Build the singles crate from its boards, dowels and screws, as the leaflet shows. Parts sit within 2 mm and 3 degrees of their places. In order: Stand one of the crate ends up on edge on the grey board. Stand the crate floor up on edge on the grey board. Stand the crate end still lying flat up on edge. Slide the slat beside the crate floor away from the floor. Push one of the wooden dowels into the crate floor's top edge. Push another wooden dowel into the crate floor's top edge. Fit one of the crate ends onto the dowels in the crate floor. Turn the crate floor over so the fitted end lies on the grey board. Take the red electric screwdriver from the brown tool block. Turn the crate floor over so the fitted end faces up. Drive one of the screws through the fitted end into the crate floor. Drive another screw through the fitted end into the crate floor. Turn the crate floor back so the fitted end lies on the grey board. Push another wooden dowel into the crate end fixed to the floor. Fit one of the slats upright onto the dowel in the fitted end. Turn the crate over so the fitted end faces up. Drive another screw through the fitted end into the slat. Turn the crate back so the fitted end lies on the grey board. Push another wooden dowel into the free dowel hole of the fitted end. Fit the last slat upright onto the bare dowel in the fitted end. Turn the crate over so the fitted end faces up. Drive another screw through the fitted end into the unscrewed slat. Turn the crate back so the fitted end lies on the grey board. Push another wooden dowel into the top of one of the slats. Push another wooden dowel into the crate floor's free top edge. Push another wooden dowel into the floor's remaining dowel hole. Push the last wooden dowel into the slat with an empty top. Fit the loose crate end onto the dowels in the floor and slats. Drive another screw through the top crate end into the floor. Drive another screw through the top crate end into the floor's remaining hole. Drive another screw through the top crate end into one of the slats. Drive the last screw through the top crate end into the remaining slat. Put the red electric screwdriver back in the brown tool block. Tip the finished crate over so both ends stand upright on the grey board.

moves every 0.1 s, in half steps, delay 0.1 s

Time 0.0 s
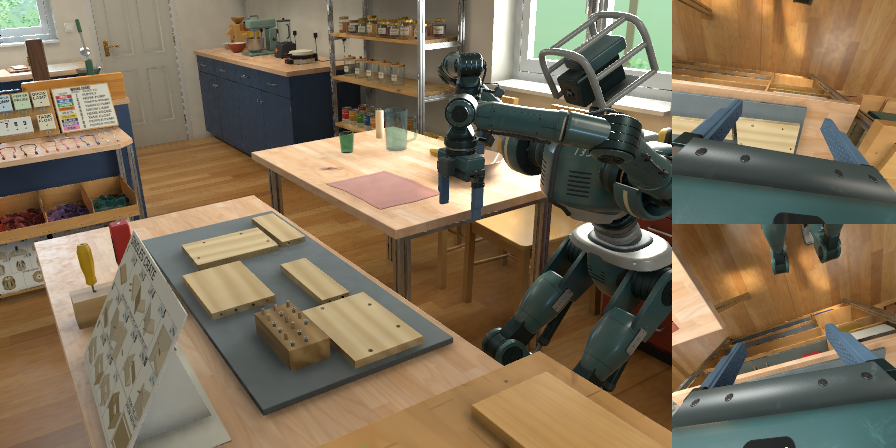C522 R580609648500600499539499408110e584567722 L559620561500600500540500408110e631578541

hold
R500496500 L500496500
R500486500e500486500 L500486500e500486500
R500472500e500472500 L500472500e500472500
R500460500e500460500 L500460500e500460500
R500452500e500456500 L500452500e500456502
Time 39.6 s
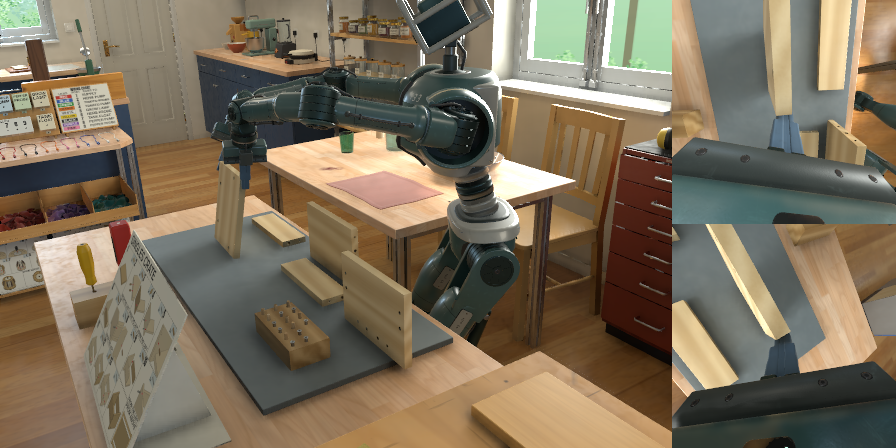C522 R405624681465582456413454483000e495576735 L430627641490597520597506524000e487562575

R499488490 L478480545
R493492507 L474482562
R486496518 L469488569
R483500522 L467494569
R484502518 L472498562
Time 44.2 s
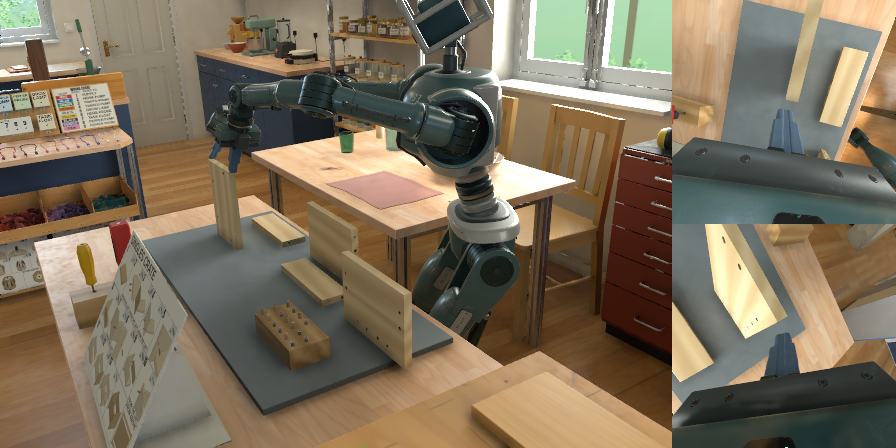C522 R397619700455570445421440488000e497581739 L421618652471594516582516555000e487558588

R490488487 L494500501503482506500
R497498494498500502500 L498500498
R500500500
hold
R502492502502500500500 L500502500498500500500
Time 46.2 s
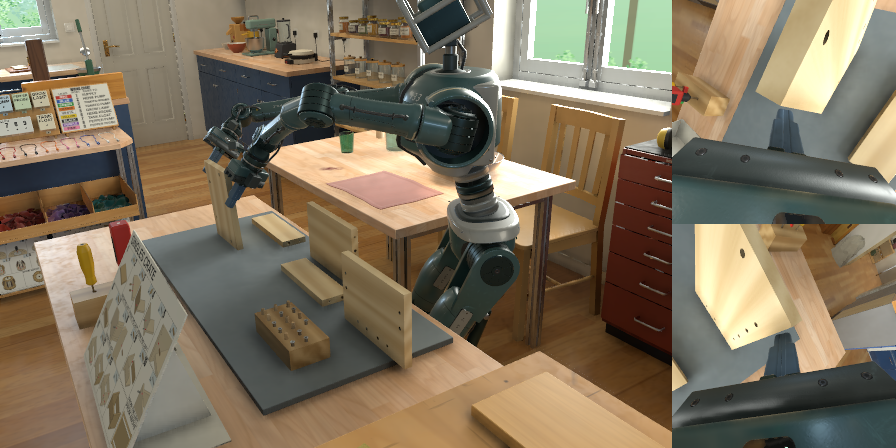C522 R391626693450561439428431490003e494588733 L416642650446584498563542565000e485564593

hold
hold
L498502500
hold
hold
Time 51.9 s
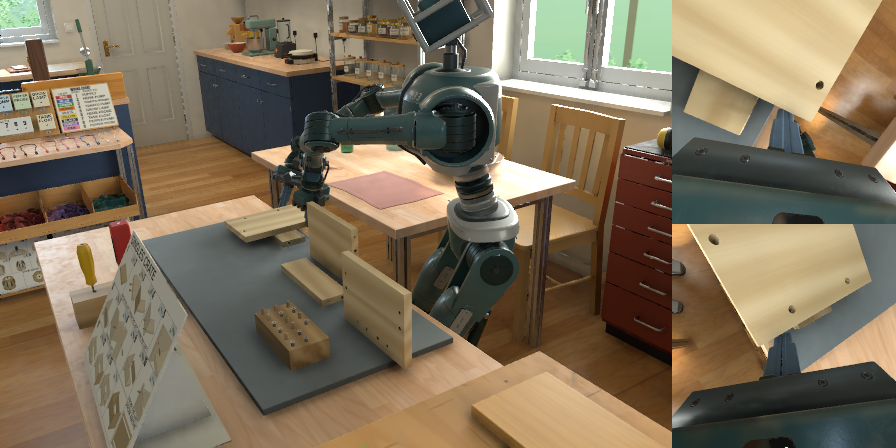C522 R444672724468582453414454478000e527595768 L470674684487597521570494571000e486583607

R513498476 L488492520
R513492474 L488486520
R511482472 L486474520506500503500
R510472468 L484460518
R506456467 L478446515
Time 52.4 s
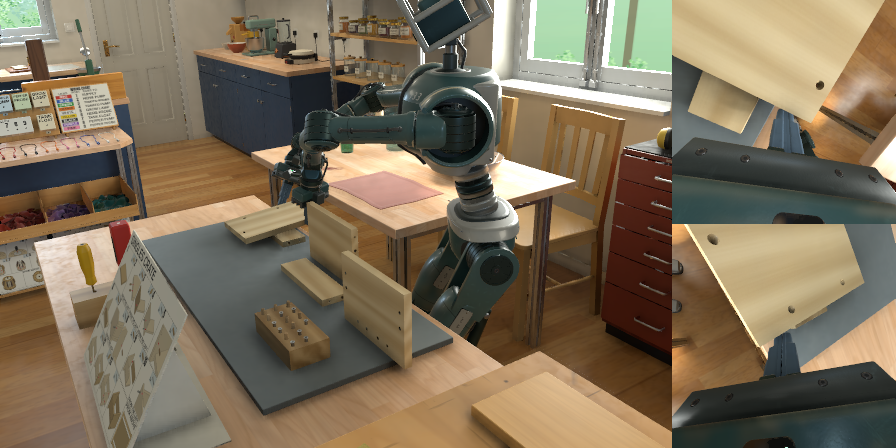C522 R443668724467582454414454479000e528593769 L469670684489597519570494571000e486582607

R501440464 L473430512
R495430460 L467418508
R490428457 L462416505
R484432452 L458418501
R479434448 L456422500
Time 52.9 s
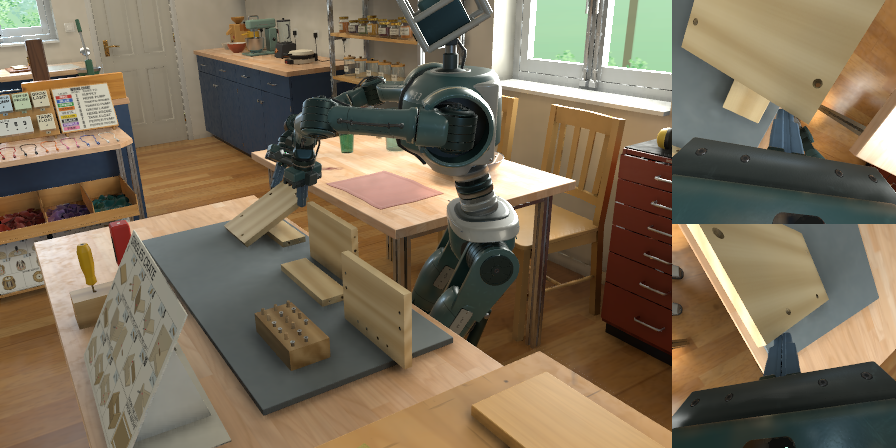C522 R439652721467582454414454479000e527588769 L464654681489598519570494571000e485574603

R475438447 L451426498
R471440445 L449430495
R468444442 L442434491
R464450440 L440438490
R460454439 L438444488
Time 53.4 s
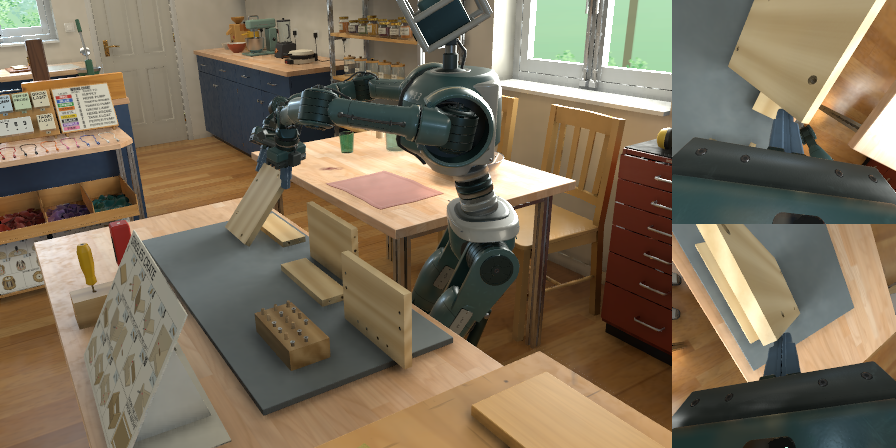C522 R429636715467583454414454479000e519584764 L453638675489598519570494571000e485567596

R455458435 L436450486
R453464434 L433456484
R453470434 L433462482
R446474428 L427468479
R433478422 L416472473
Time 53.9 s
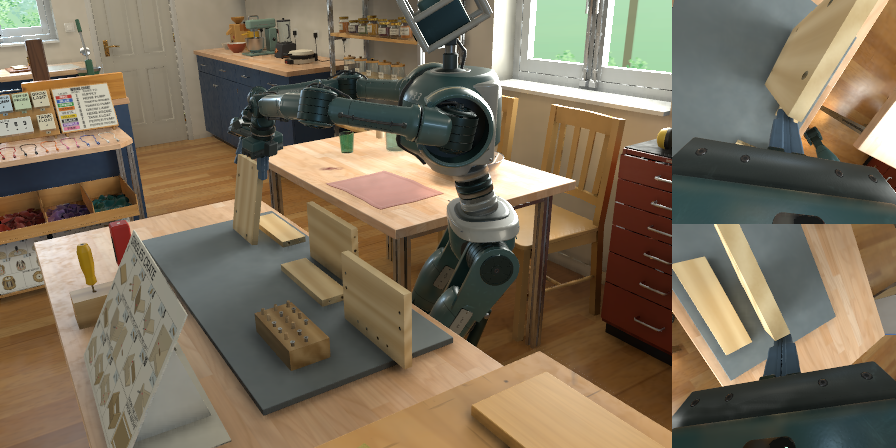C522 R414627706468583454414454479000e506581752 L438628666489597519570494571000e485566593

R448484426 L428480477
R482490440 L463486493
R506492455494494499500 L491488511
R513494464
hold
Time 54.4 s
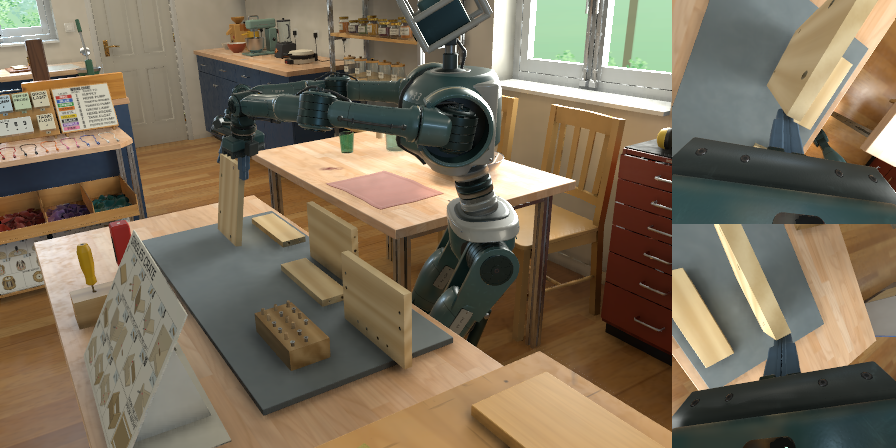C522 R404624698467583454414454479000e496580737 L428626659488597519570494572000e485568592

hold
L495492521
hold
hold
R512502468 L495496521
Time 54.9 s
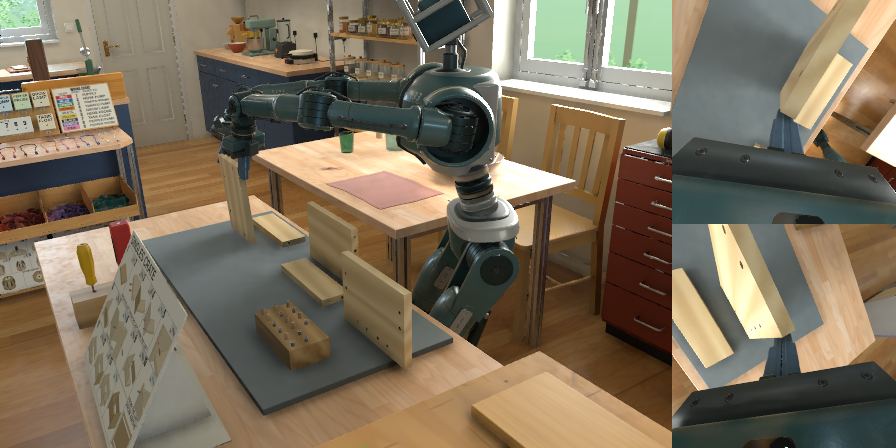C522 R404624698467583454414454479000e496580737 L428626659488597519570494572000e485568592

R512508468 L495500521
R512510468 L495504521
R512510468 L495504521
hold
hold
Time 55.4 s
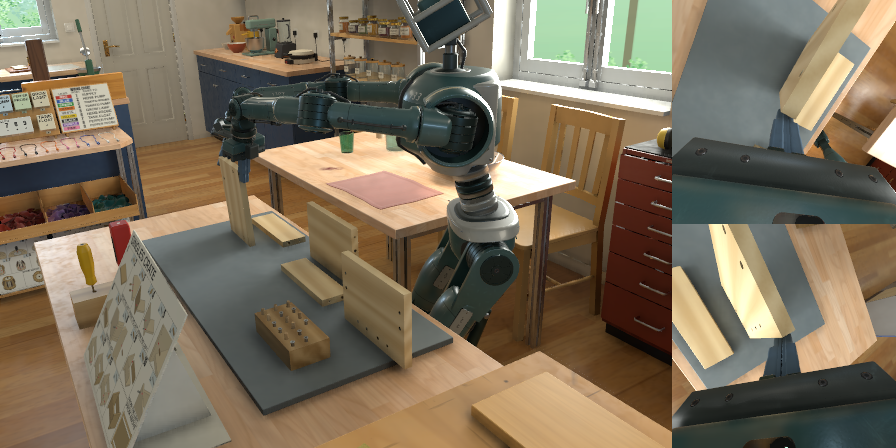C522 R404626698467583454414454479000e496581738 L428628659488597519570494572000e484569592

hold
R512500466 L495496521
R514504468 L497498523
R521504473 L506498528
R529502476 L512498531
R525502475 L508498527
hold
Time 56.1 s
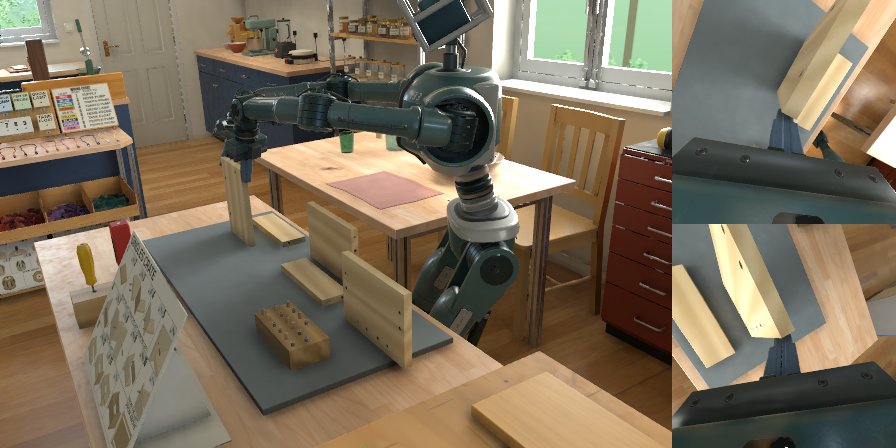C522 R406626700467582454414454479000e497581740 L430628660488597520570494572000e484568591

hold
hold
R509502473 L500498514
R505502477 L503498510
R502502486 L504496501
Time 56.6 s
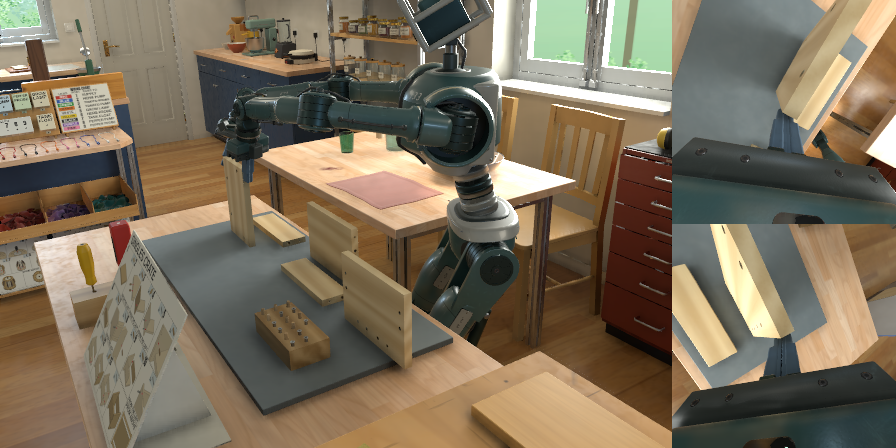C522 R406626700467582454414454479000e498582741 L431628660488597520570494571000e484568591

R498500496 L505494495
R493492507 L509488489
R490482515 L510482483
R490464517 L510464483
R490448515 L510448487
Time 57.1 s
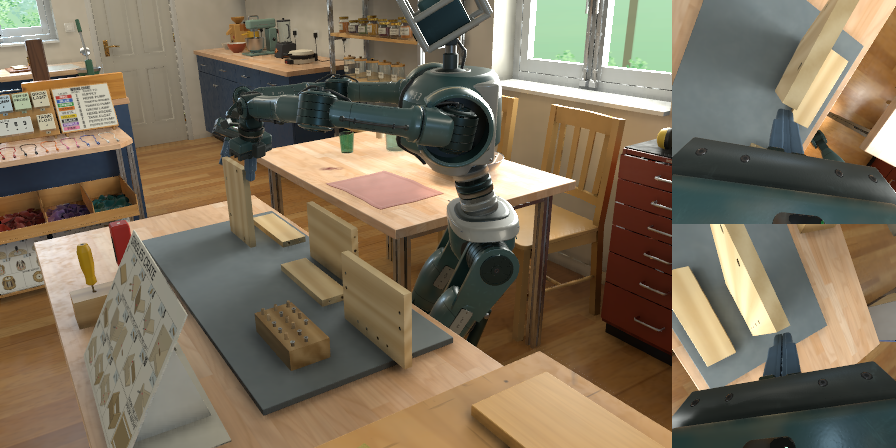C522 R405625701470582451414455477000e496582738 L432626658486596523570493571000e485566585

R494444513 L509444489
R495452509 L505452491
R497474504 L501472496
R498490502
L500500500
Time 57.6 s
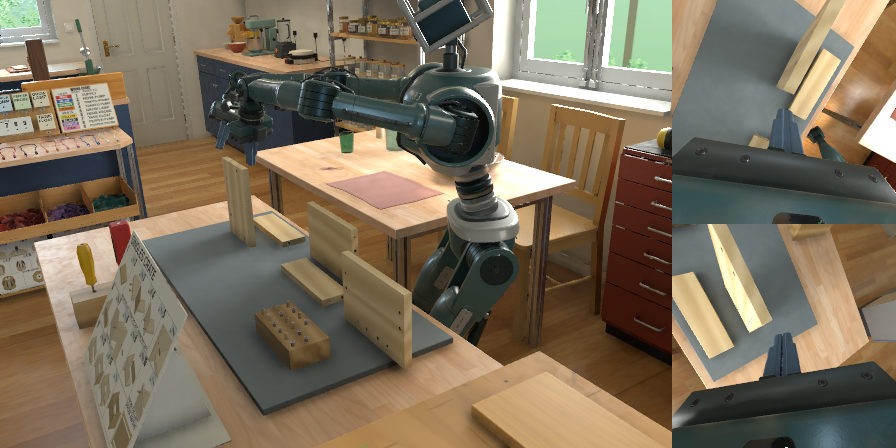C522 R403613703470581451414454478000e494576734 L434614655486596523570493571000e486560582

hold
L502504498500498498540
L510514485499492496540
L520528469499482494540
L534544453499470492540
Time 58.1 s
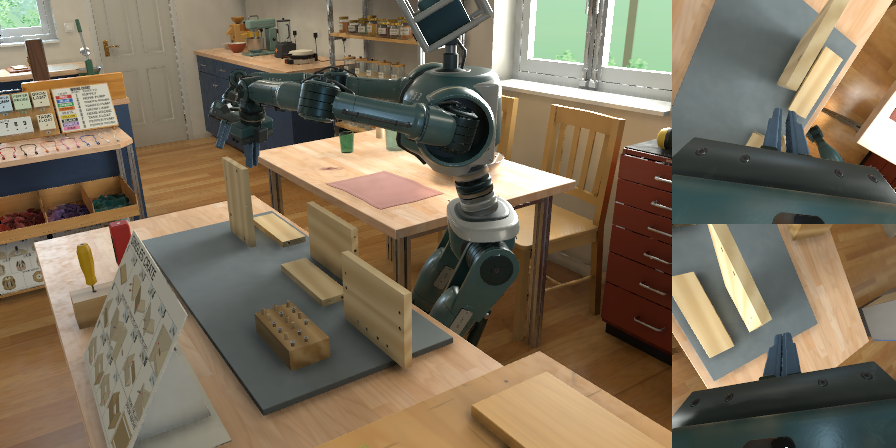C522 R403613704470582451414455478000e494576735 L436616653487597522567492574012e486560581

R500500498 L543556442498462488540
L548562435496460488540
L548564433496458486540
L548564431496458488540e515502448
L550564431496456488537
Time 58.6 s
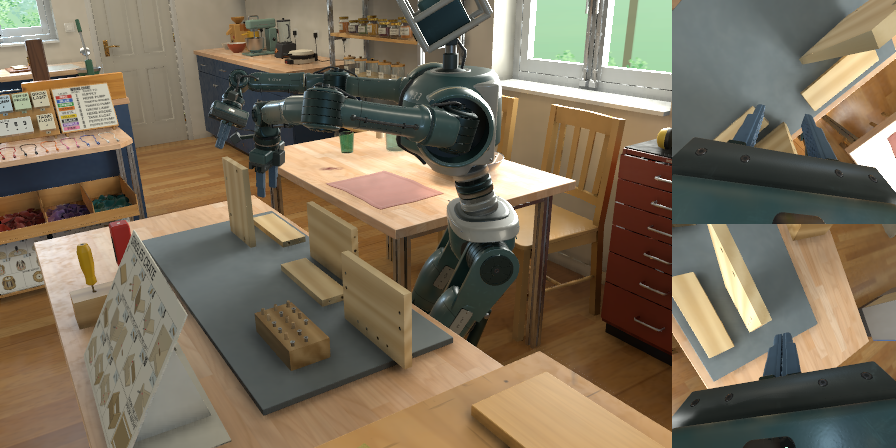C522 R403613703470582451414455478000e494576734 L447631637490598516536489593057e489562566

L550562433494456489500
L550564433494458489500
L548564433495458491500
L548564431495456491500
L550562433495456493500
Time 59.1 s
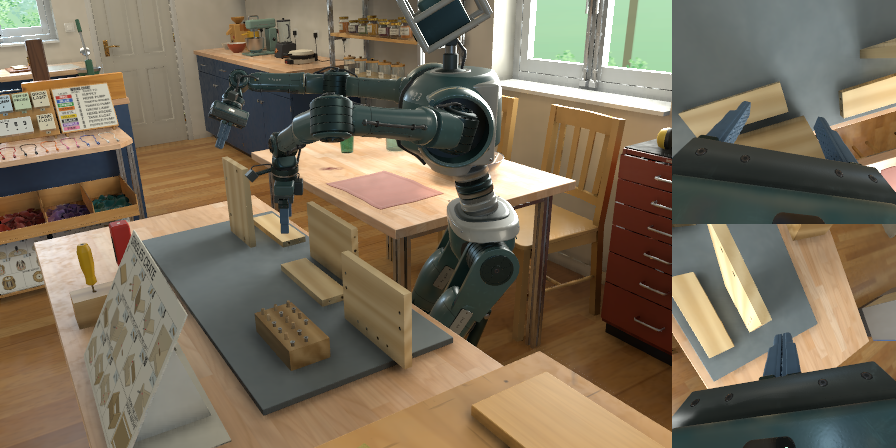C522 R403613703470582451414455478000e494576734 L461650617495600508492492599089e494565551

L550562433493456493500
L548562435493458493500
L544560438493460493500e521540459
L537548447495466495500e521538463
L529536460496474497500e520532467
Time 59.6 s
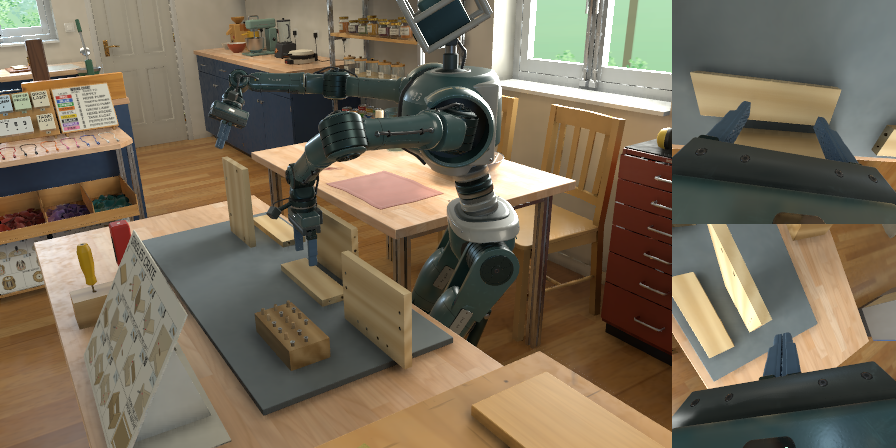C522 R403613703470582451414455478000e494576734 L472664602499600502459498591089e498571542

L516520480
L505508493498496500500
hold
hold
L500510500
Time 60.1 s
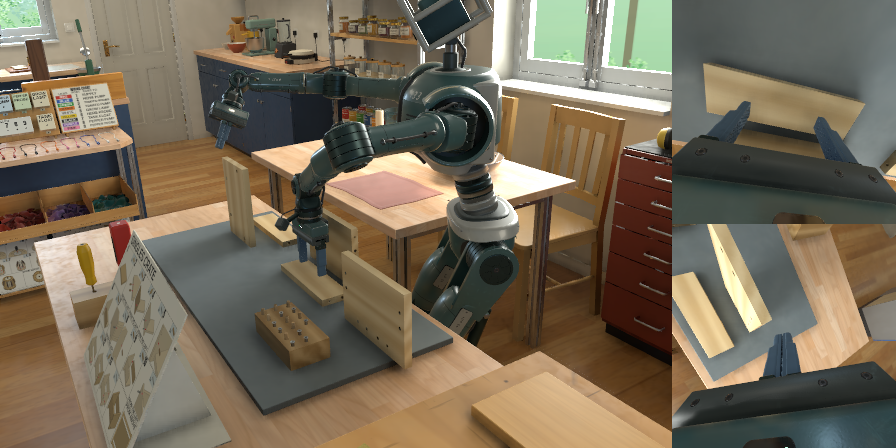C522 R403613703470582451414455478000e494576734 L475668598500600500451500587089e501575538

L500520502
L500530502
L500530502
L502524500
L500514500
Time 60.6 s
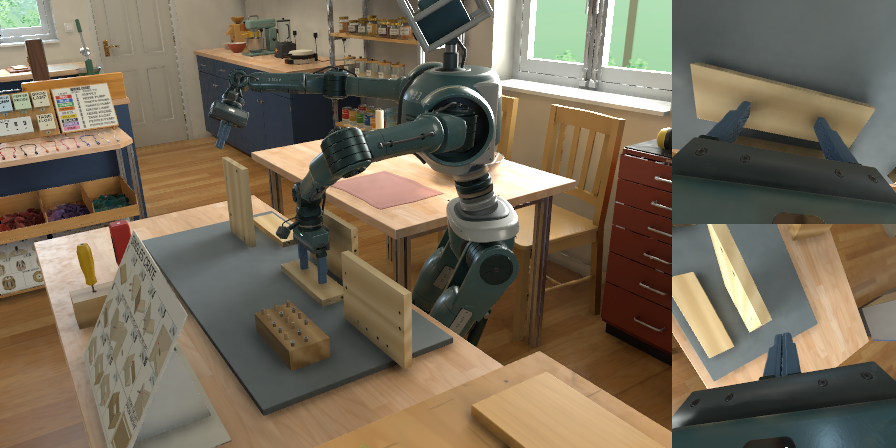C522 R403613703470582451414455478000e494576734 L476674598500600500451500587089e499578539

hold
L500506500
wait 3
L500508500
L500510500
hold
hold
L500512500
L494512499
L485510496
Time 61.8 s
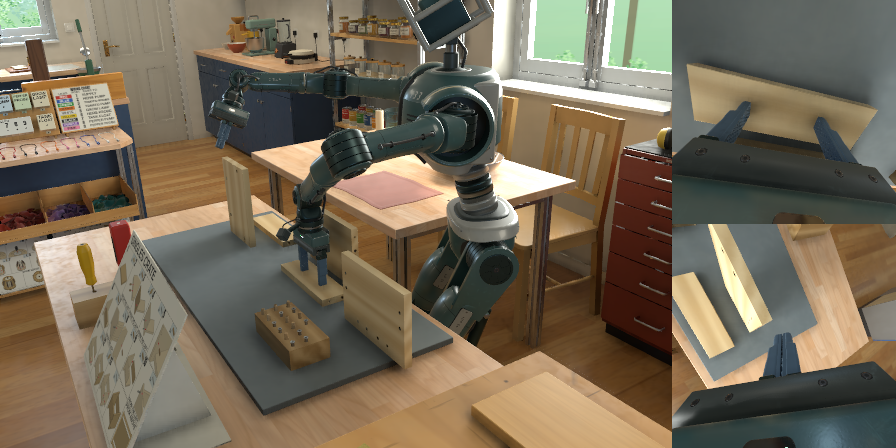C522 R403613703470582451414454478000e494576734 L475675598500600500451500587089e499579539

L469510492
L460510489
L450510484
L446512485
L441512483
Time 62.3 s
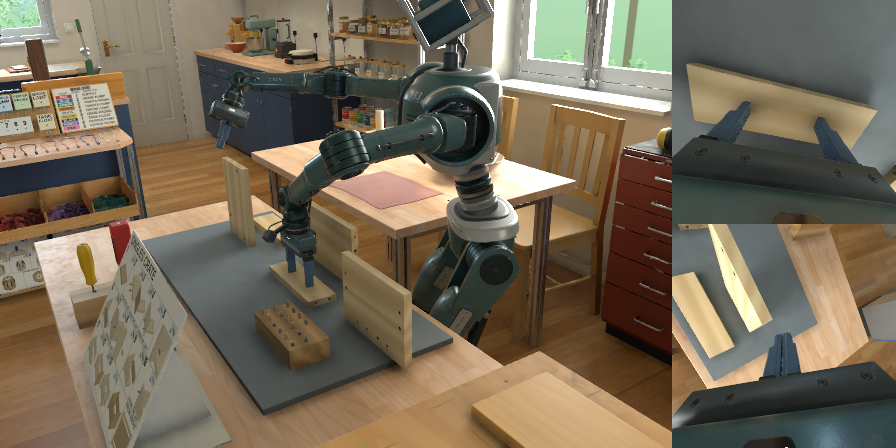C522 R403613704470582451414454478000e494576734 L466675596500600501451500587089e498580541

L443512483
L441512481
L443512483
L441512481
L443514483
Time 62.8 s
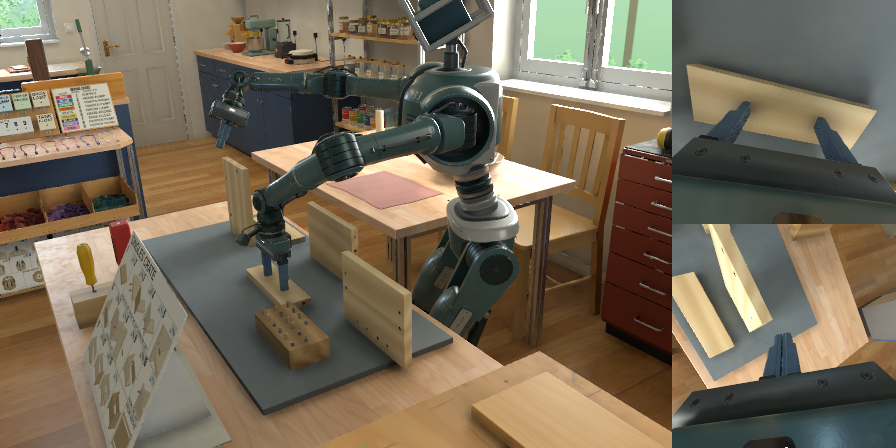C522 R403613703470582451414454478000e494576734 L451675593500600501451499587089e496582545

L441514483
L441514483
L441514483
L443514483
L445514483
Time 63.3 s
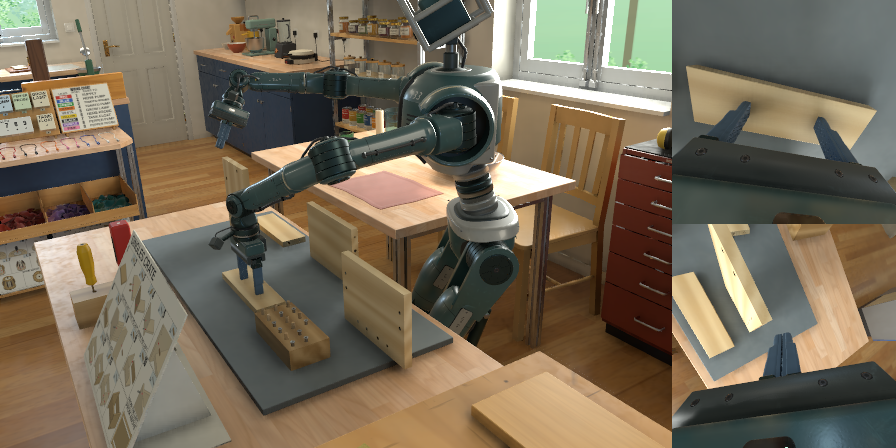C522 R403613703470582451414454478000e494576734 L436675590500600501451499587089e492586551

L441514481
L446514485
L450514486
L456514488
L464514489
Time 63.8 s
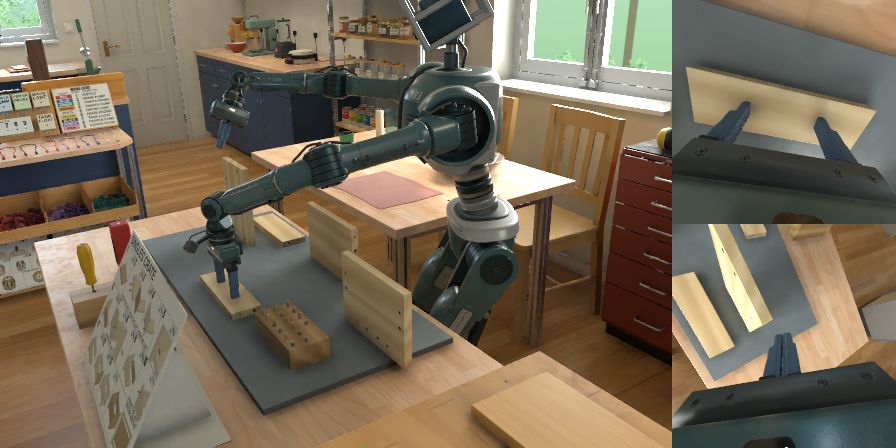C522 R404613704470582451414454478000e494576734 L421675586500600501451499587089e487593565

L477514493
L489514495
hold
hold
L500498498500500500500
L500492498
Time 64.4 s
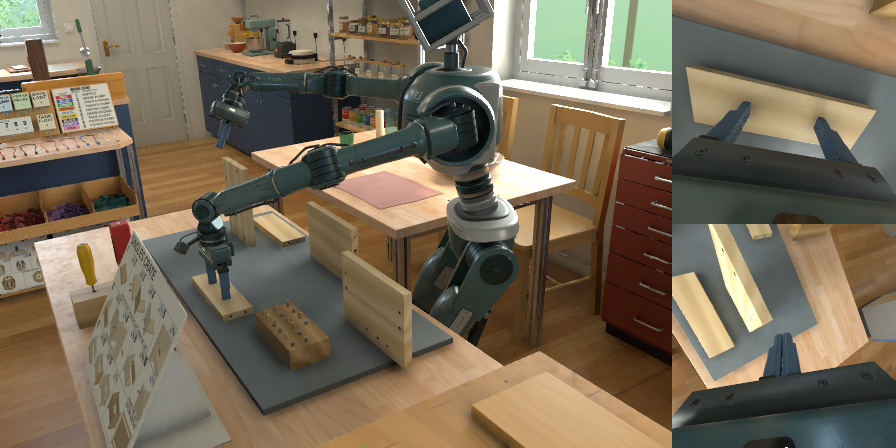C522 R403613704470581451414454478000e494576734 L418675585500600500451499587089e486595570

L498476498
L499462496500500502500
L499458492502498504500
L497464490504498503500
L497478494
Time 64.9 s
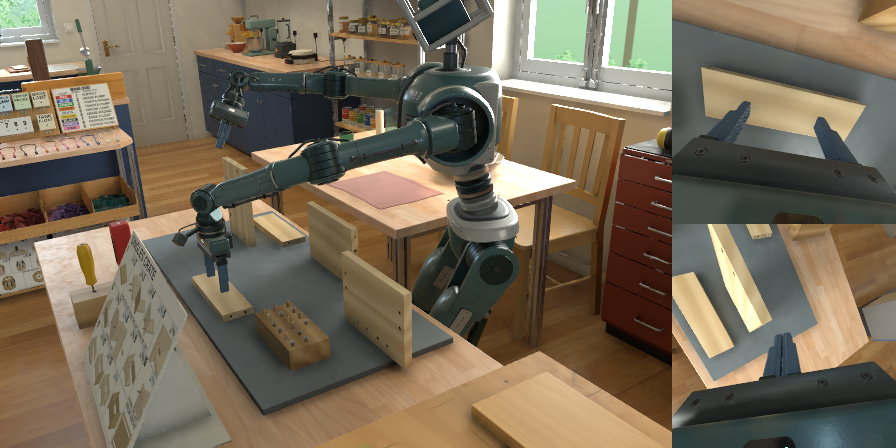C522 R403613703470582451414455478000e494576734 L417668584499600501450498587089e487590565

hold
hold
hold
hold
L500500500 B497505501
B493513502
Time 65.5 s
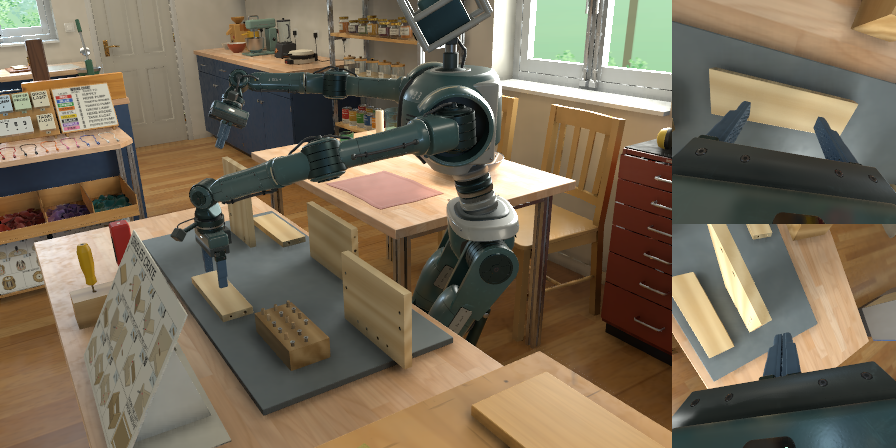C522 R403613703470582451414455478000e494576734 L417665583498600503450497587089e487588563

B488521503
B486527504
B485529504
B486527504
B488521503
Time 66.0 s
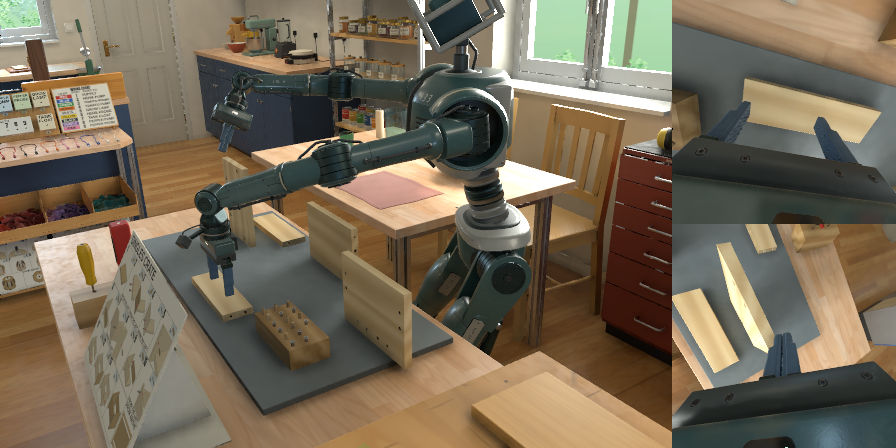C522 R408613690470582450414455477000e499576722 L423665570498600502449497586089e494588551

B493513502
hold
hold
hold
hold
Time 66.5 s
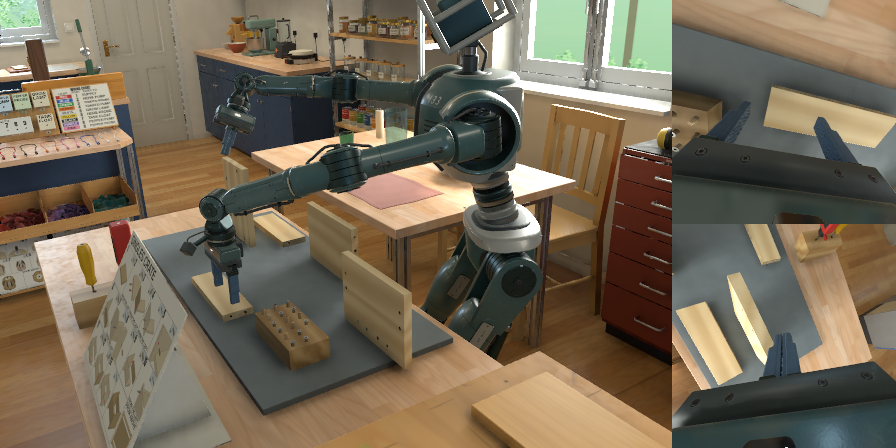C522 R411613683471582450414455476000e502576716 L427665563498600503449497586089e498588544

hold
hold
hold
R512494486499514496540
R528488468499530490540
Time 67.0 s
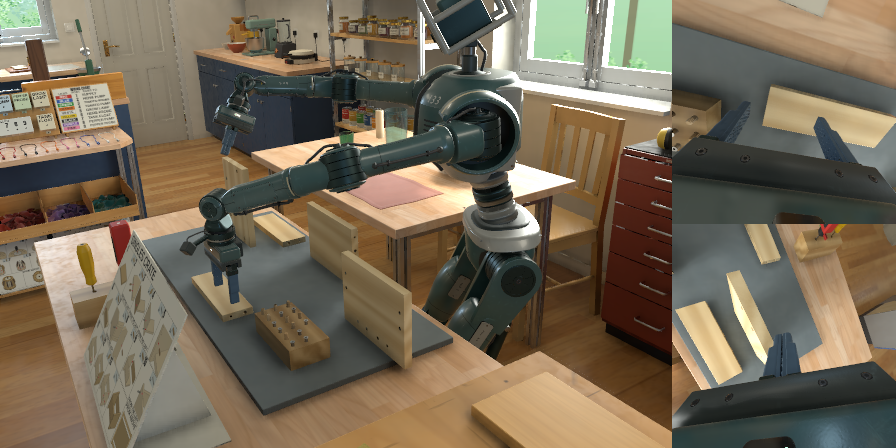C522 R411613683470582450414455477000e501576716 L427665563498600502449497586089e497588544

R546484454496546484540
R559486442493556479500
R566492437491562477500
R568498435491564477500
R568506435491564475500
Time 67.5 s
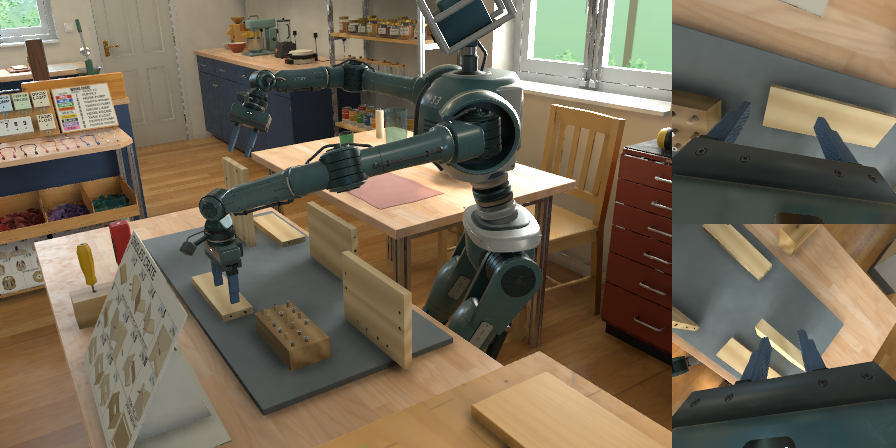C522 R425610669464585462407470522042e509570727 L427665563498600503449497586089e497588544

R568510435489564475500
R568516435487564476500
R570518436487564476500e495468478
R571522438489564475500
R569522439489564477500
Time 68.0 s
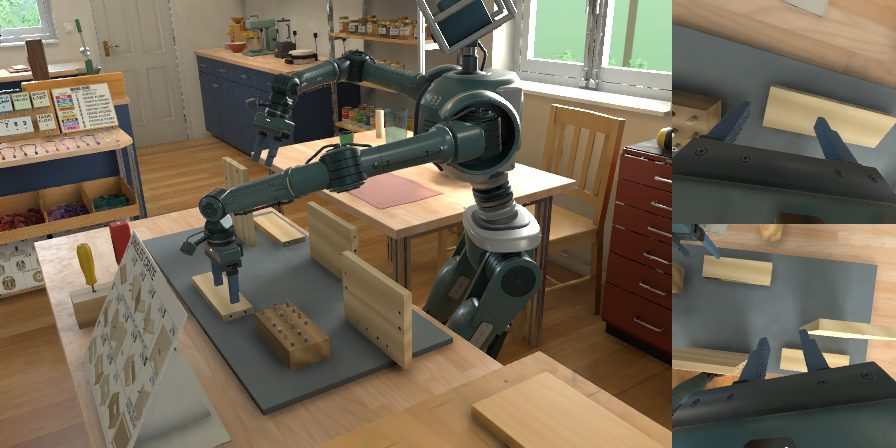C522 R443614652464590474431493572042e509562725 L427665563498600502449497586089e497588544

R569526439489564477500
R569526439489564477500
R567528439489566477500
R567528439491566477500e480484440
R567528439491566477500
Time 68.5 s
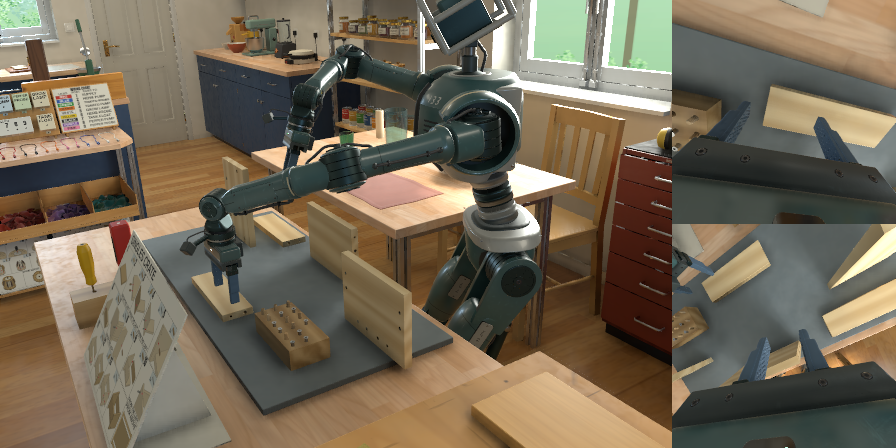C522 R461621635471594485484511598042e505557714 L427665563498600502449497586089e497588544

R567528439493566479500
R567528441495566478500
R565528441495564478500
R565526441497566480500
R565526439497566480500
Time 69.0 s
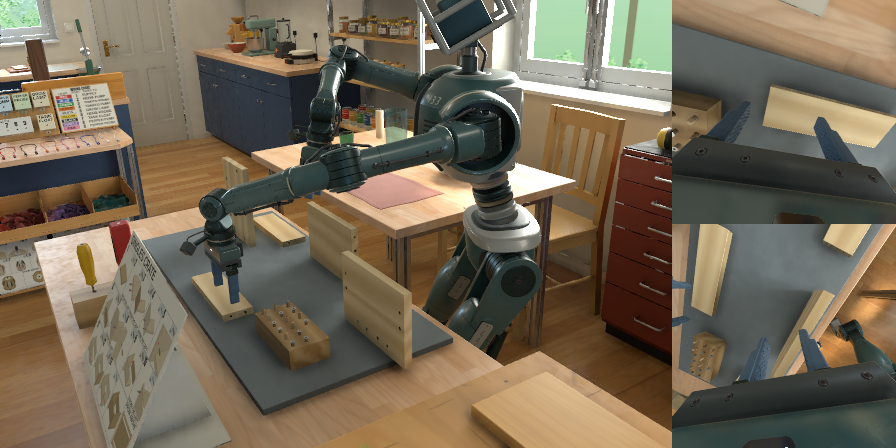C522 R478628619484598494544513589042e500555696 L427665563498600502449497586089e497588544

R563526441499564480500
R560524446501562480500e497508430
R548518453504552483500e500506439
R536512465502538488500e502504455
R520508481501522494500e501504478
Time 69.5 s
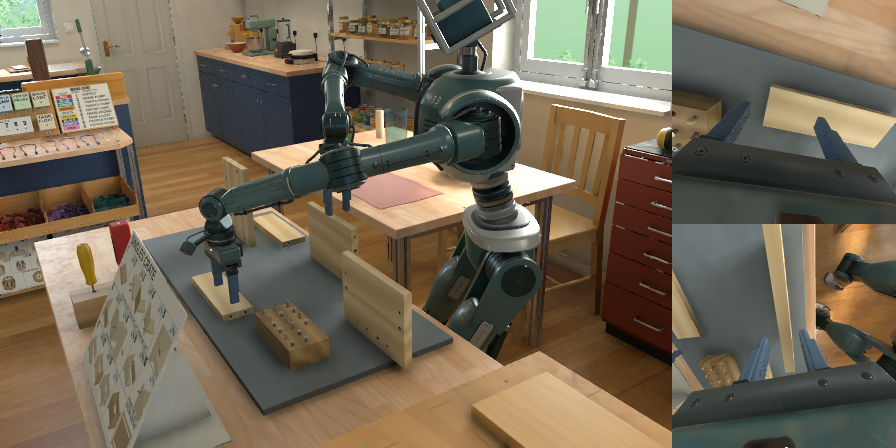C522 R493634605498600500584501554042e498557678 L427665563498600502449497586089e497588544

hold
hold
hold
hold
R500506498
R498514498
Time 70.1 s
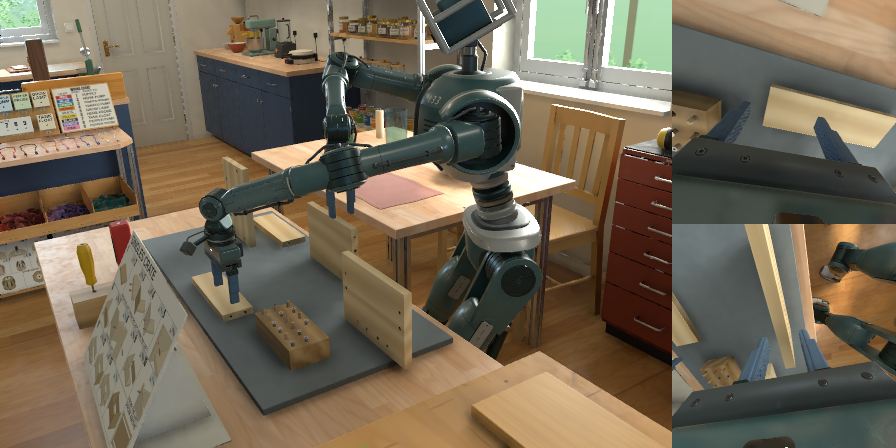C522 R494635604500600500588500548042e498558675 L427665563498600502449497586089e497588544

R498530498
R498544498
R498552498
R500550498
R500540500
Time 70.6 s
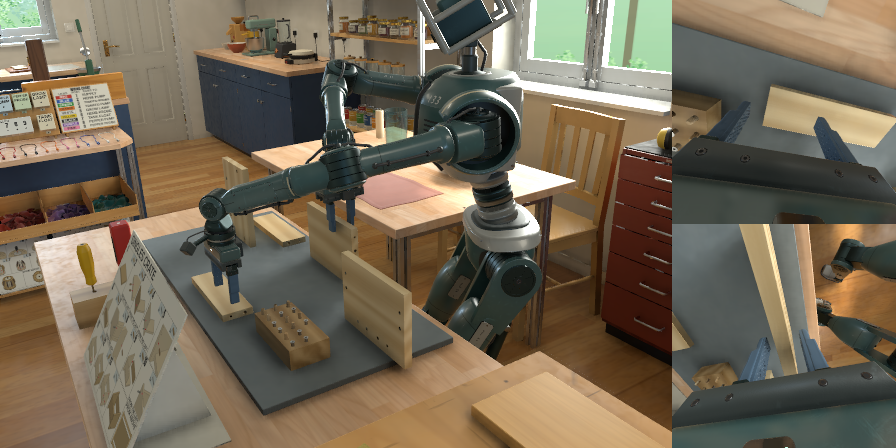C522 R494645603500600500588500548042e497562673 L427665563498600502449497586089e497588544

R500526500
R498512500
R500504500
hold
R500500500500500500460
